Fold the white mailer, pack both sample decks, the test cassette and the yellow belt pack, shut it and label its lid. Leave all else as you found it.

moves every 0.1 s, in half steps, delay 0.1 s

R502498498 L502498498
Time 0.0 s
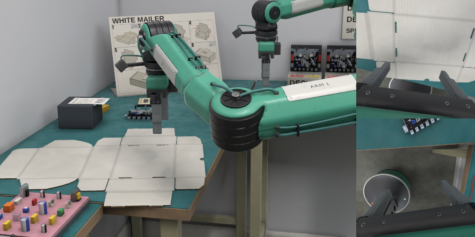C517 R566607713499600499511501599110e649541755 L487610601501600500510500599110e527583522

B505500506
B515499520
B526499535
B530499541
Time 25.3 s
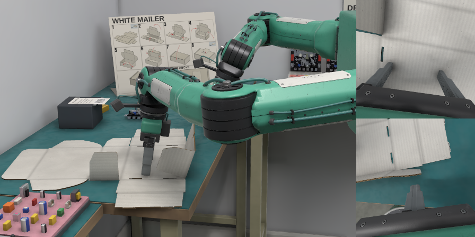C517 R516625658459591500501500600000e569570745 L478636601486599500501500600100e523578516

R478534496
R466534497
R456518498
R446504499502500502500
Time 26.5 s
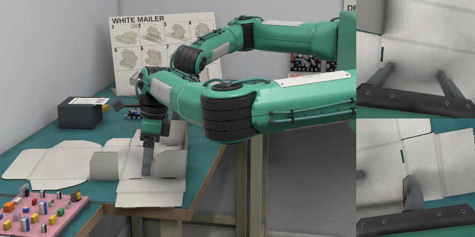C517 R491630646484598490501511599000e548573728 L478636601486599500501500600100e523578516

R516514439476496476500
R533514447487498489500
R542512456e493506491
R531508475e495498493
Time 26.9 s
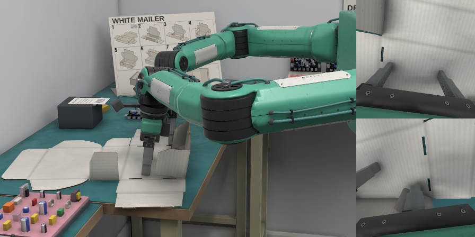C517 R495632634500597476501524597000e545577725 L478636601486599500501500600100e523578516

R513502491
R504502498
R498502502
R471496511504500498500
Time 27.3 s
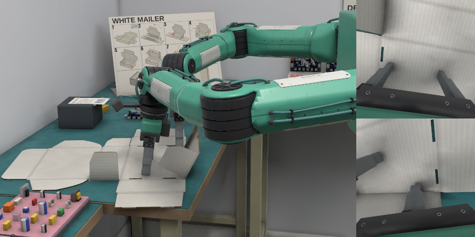C517 R498633632499597476501524597000e545576725 L478636601486599500501500600100e523578516

R441492524508500499500
R427492527510500499500
R429494529510500501500
R432494538512500501500
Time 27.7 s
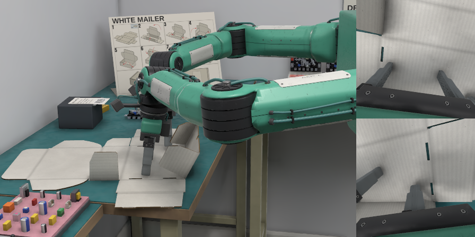C517 R485631637500598482501518598000e541575720 L478636601486599500501500600100e523578516

R435492550512500501500e486482483
R439490564512500499500
R440488575512500499500
R440494575512500501500
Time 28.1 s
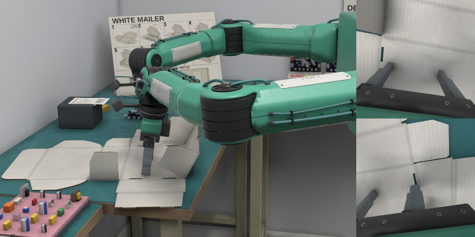C517 R473630648501599489501511599000e540572718 L478636601486599500501500600100e523578516

R435498572514500501500
R433502570514500501500
R435508564512500501500
R460526540508500501500e486502479
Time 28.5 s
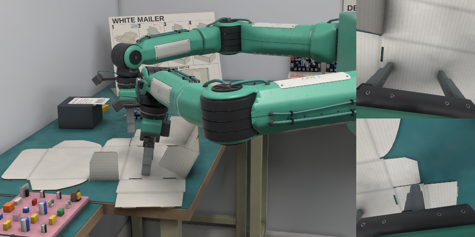C517 R460629663500600497501503600000e537572714 L478636601486599500501500600100e523578516

R487542513
R499532490
R502514482
R500502482
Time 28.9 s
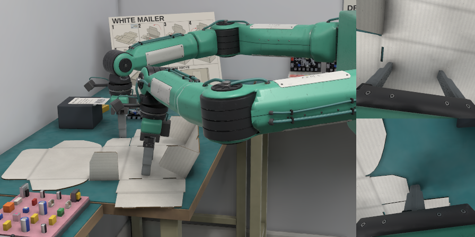C517 R456635666500600500501500600000e536573712 L478636601486599500501500600100e523578516

R499496490
R499490492
R499480490
R500464482
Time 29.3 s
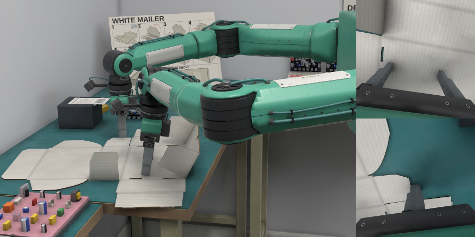C517 R456634665500600501501499600000e536572712 L478636601486599500501500600100e523578516

R499450472
R498448460
R499456448
R498474436
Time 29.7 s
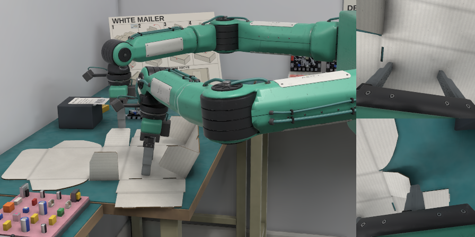C517 R456624661500600501501499600000e534568709 L478636601486599500501500600100e523578516

R497492429e480496462
R499506428e480498460
R500502436
R500506438
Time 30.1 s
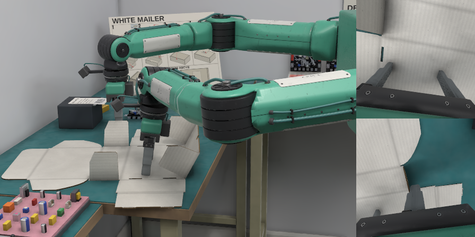C517 R456622648500600500501500600000e530567702 L478636601486599500501500600100e523578516

R500512440
R499524446
R501536454
R502546464
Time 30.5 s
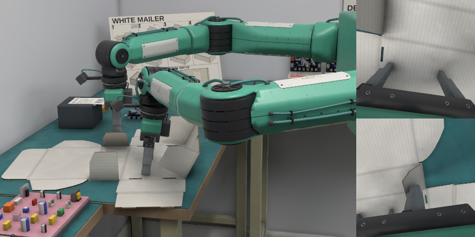C517 R456625636500600500501500600000e527570694 L478636601486599500501500600100e523578516

R501550474
R499536486
R500508498
R499472512501500492500e499482494
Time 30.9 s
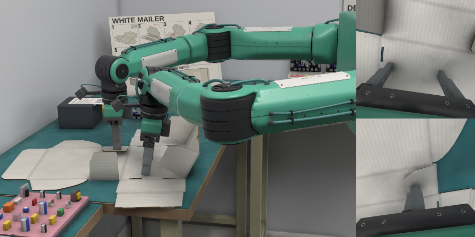C517 R456632632500600500501500600000e526573692 L478636601486599500501500600100e523578516

R499434528500500482514e497464490 Le502510498
R494410540500500480512
R488414543500500478532
R474442544500500480500
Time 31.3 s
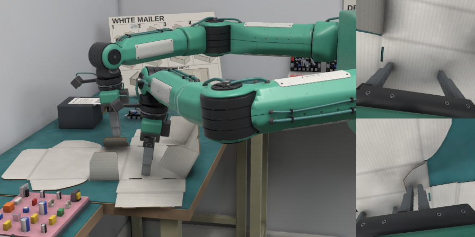C517 R455619638511599500501500600014e525565689 L478636601486599500501500600100e523578516

R468476541502500484500
R477496528501500490500
hold
R498500502
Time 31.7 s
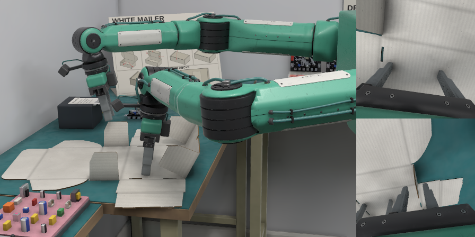C517 R450614645521598499501500600032e524565683 L478636601486599500501500600100e523578516

hold
hold
hold
hold
R502502500
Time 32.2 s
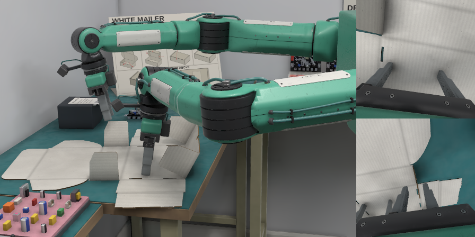C517 R450614645521598500501500600032e524565683 L478636601486599500501500600100e523578516

hold
hold
hold
R506524499500500500496
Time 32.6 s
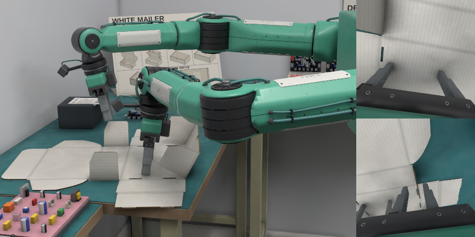C517 R450614645521598500501500600032e524565683 L478636601486599500501500600100e523578516

R510548499500500500492
R512562501
R510554501500500500476e501522508
R506534499
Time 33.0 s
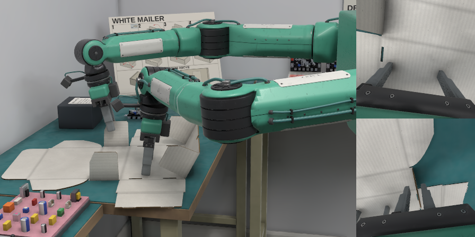C517 R452625645521598500501500600004e524570686 L478636601486599500501500600100e523578516

R502514498
hold
hold
hold
R504512502500500502500
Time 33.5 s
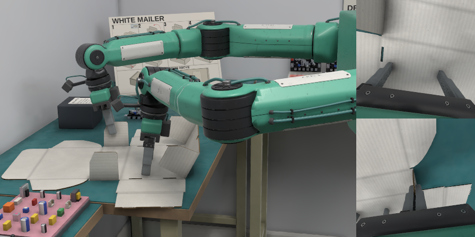C517 R452625645521598500501500600002e524570686 L478636601486599500501500600100e523578516

R516502502501500514500
R528494503501500530500
R540490502502500544500
R544492502501500546500
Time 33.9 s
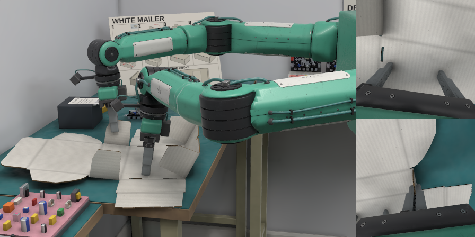C517 R455622645498600500502500600003e530567701 L478636601486599500501500600100e523578516

R546496501499498548500
R548502501499498546500e547496577
R554508499500498538500
R557516497501498528500
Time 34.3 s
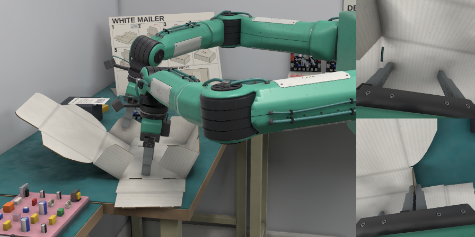C517 R463620645461592500502501600003e540566719 L478636601486599500501500600100e523578516

R557524497501498512500
R555532497 L502518496500500502492
R546540499501498488500 L511476495
R540544498501498486500 L523428490500500500504e502462484
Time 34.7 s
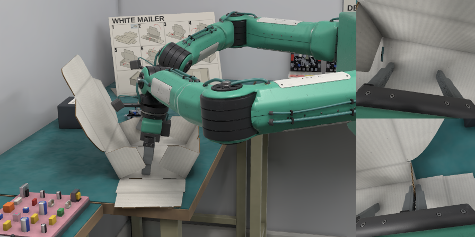C517 R472624645453588500501501600002e545568724 L479635601486599499501501600092e523578516

R532546499 L534386483e503438470
R524546498501500488500 L541386474502504500504
R516538500 L531422469500530496500
R506528501 L517458468499560490500
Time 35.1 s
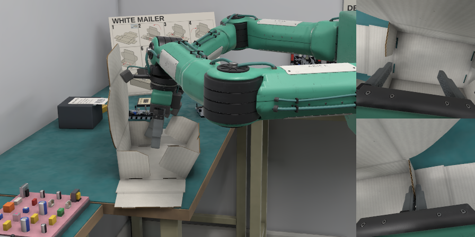C517 R476628645455589500501500600002e545570725 L486614596486599502510500600101e524567508

L509482469499578488500
L505490470503586490504e509502471
L503496468505588492500
L503496466507590493500
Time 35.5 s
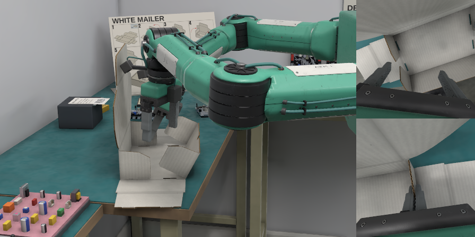C517 R477629645456590500501500600002e545569725 L487611590496600508564496577105e527567501

L505498466509590495500
L505498466510588497503
L505498468512588497500
L503498470514582497500e510512477
